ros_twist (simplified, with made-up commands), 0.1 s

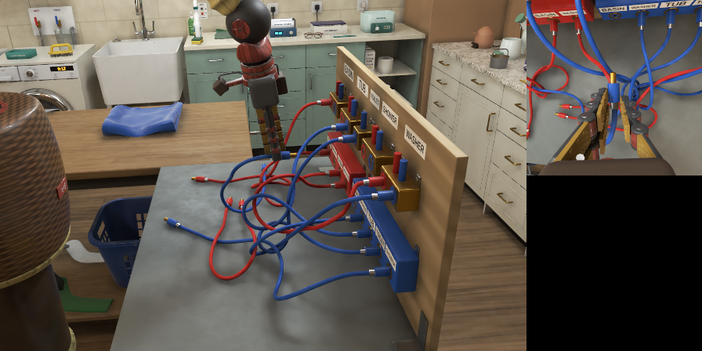R 679 -43 262, 17 15 -98, 3 -99 -14, 16. Base. Camera 593 -995 664, 5 90 -44, 100 -8 -4

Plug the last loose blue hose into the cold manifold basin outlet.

twist: {linear: {x: 0.109, y: -0.080, z: -0.036}, angular: {x: 0.15, y: -0.05, z: -0.04}}
gripper: {position: 0.000}
cmd_vel: {linear: {x: 0.000, y: 0.000}, angular: {z: 0.00}}
